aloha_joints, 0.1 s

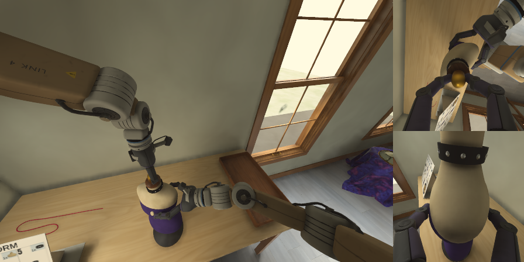R joints 41 13 -71 85 -27 -7 131, 372 129 319, 17 90 -40, 98 -18 0, 98, tips 0 -61 146, 0 53 147. L joints 132 10 -129 106 -50 31 -143, 376 150 461, 0 0 -100, -83 -56 0, 19, tips 0 18 145, 0 -18 146. Torso joints 717. Base. Camera 104 0 844, 81 0 -58, 0 -100 0
[2.299, 0.171, -2.252, 1.847, -0.872, 0.546, -2.497, 0.15, 0.000, 0.018, 0.145, 0.000, -0.018, 0.146, 0.724, 0.227, -1.243, 1.486, -0.467, -0.126, 2.291, 0.77, 0.000, -0.061, 0.146, 0.000, 0.053, 0.147, 0.717, 0.000, 0.000, 0.000]

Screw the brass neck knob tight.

[2.298, 0.170, -2.251, 1.844, -0.874, 0.548, -2.489, 0.04, 0.000, 0.017, 0.145, 0.000, -0.015, 0.145, 0.724, 0.227, -1.244, 1.486, -0.466, -0.126, 2.289, 0.65, 0.000, -0.044, 0.147, 0.000, 0.027, 0.146, 0.717, 0.000, 0.000, 0.000]
